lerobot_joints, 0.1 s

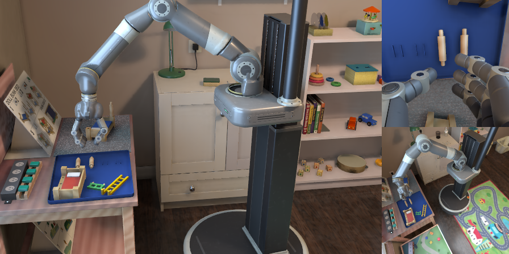R joints 21 50 7 87 -12 46 -16, 676 -146 98, 8 7 -99, 98 -20 6, 28, tips 0 -27 176, 30 24 178, 0 24 178, -30 24 178. Torso joints 773. Base. Camera 736 1561 933, -25 -87 -42, -96 28 1
{"j1.pos": 20.6, "j2.pos": 50.2, "j3.pos": 7.2, "j4.pos": 87.4, "j5.pos": -12.5, "j6.pos": 46.1, "j7.pos": -16.4, "grip.pos": 18, "thumb_x.pos": 0.0, "thumb_y.pos": -27.0, "thumb_z.pos": 175.7, "index_x.pos": 30.3, "index_y.pos": 24.1, "index_z.pos": 178.3, "middle_x.pos": 0.0, "middle_y.pos": 24.2, "middle_z.pos": 178.5, "ring_x.pos": -30.3, "ring_y.pos": 24.2, "ring_z.pos": 177.9, "t1.pos": 772.7, "forward.pos": 0.0, "left.pos": 0.0, "turn_left.pos": 0.0}

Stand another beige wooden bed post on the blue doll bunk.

{"j1.pos": 14.2, "j2.pos": 54.4, "j3.pos": 4.4, "j4.pos": 84.2, "j5.pos": -16.7, "j6.pos": 48.2, "j7.pos": -14.5, "grip.pos": 19, "thumb_x.pos": 0.0, "thumb_y.pos": -27.7, "thumb_z.pos": 176.1, "index_x.pos": 30.3, "index_y.pos": 24.2, "index_z.pos": 178.2, "middle_x.pos": 0.0, "middle_y.pos": 24.3, "middle_z.pos": 178.4, "ring_x.pos": -30.3, "ring_y.pos": 24.7, "ring_z.pos": 177.8, "t1.pos": 772.9, "forward.pos": 0.0, "left.pos": 0.0, "turn_left.pos": 0.0}
